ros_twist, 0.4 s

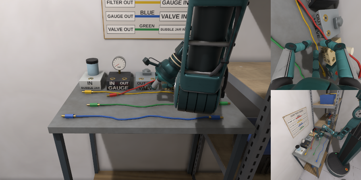R 408 -299 66, 61 -30 -74, -5 -94 34, 28, tips 0 -23 153, 19 11 152, -20 11 152. Base. Camera -38 253 384, 66 -61 -45, -68 -73 0

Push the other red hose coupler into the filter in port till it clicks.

twist: {linear: {x: 0.090, y: 0.103, z: -0.007}, angular: {x: 0.87, y: -0.09, z: -0.57}}
gripper: {position: 0.028}
thumb: {thumb_x: 0.000, thumb_y: 0.000, thumb_z: 0.000}
index: {index_x: 0.000, index_y: 0.000, index_z: 0.000}
middle: {middle_x: 0.000, middle_y: 0.000, middle_z: 0.000}
cmd_vel: {linear: {x: 0.000, y: 0.000}, angular: {z: 0.000}}
